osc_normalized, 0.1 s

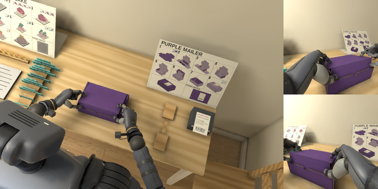R 432 -108 106, 27 70 -67, 92 4 40, 27, tips 16 18 125, 15 76 125, 6 44 71, -10 41 63, -22 40 57. L 427 85 106, 29 -69 -67, -92 -1 -39, 27, tips 16 -18 124, 15 -77 126, 6 -43 70, -10 -41 62, -21 -39 56. Base. Camera -7 -277 1265, 44 7 -89, 31 -95 9

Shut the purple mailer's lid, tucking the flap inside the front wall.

[-0.004, 0.002, 0.005, -0.008, 0.101, 0.028, 0.45, 0.002, -0.013, 0.001, 0.007, -0.001, 0.000, 0.000, 0.000, 0.000, 0.000, 0.000, 0.000, 0.000, 0.000, 0.000, -0.003, 0.001, 0.006, 0.004, 0.090, -0.028, 0.44, 0.000, 0.000, 0.000, 0.002, -0.013, 0.001, 0.000, 0.000, 0.000, 0.000, 0.000, 0.000, 0.000, 0.000, 0.000, 0.000, 0.000, 0.000]
